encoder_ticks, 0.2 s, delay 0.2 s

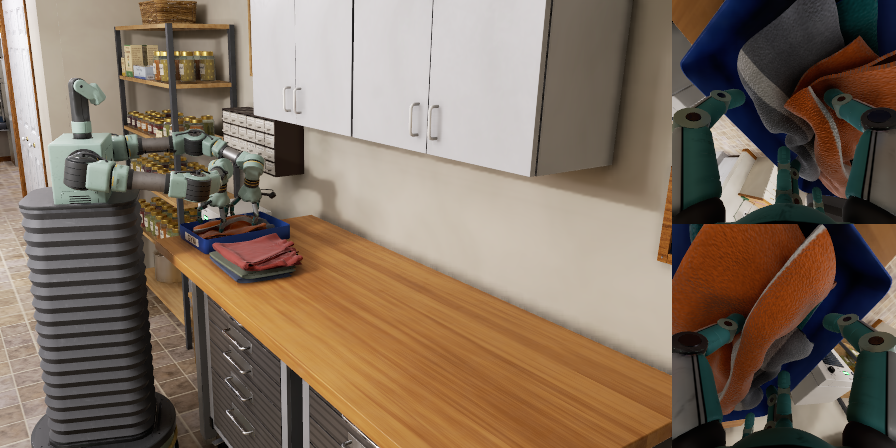R joints 80 5 -85 82 -118 93 117, 473 114 72, -12 28 -95, -34 89 31, 97, tips 0 -56 147, 49 28 146, -49 28 146. L joints 95 10 -115 56 -115 108 -59, 604 164 74, -11 29 -95, 37 -88 -31, 98, tips 0 58 147, 49 -28 147, -49 -28 147. Torso joints 480. Base. Camera 420 -2354 765, 21 94 -28, 98 -21 1
2958,2103,1078,2982,706,3107,3375,97,0,-56,147,49,28,146,-49,28,146,3127,2164,741,2682,742,3281,1376,98,0,58,147,49,-28,147,-49,-28,147,480,0,0,2048

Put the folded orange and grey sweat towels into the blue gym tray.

2965,2086,1071,2981,695,3111,3391,95,0,-53,147,49,28,146,-49,28,146,3131,2190,749,2716,741,3269,1392,95,0,54,147,49,-29,147,-49,-29,147,480,0,0,2048
